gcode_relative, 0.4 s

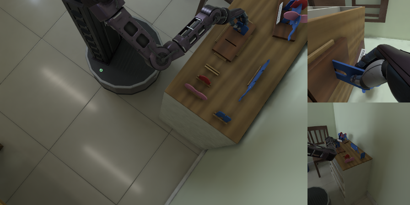R 568 100 870, 74 -8 -67, 13 99 2, 2, tips 13 31 105, 18 46 105, 3 44 105, -10 43 102, -23 42 92. Base. Camera 450 -574 1948, -7 19 -98, 91 41 1

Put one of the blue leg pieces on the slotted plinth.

G91 G1 X0.8 Y3.5 Z-1.9 A-2.6 B0.5 C0.0 S0.0
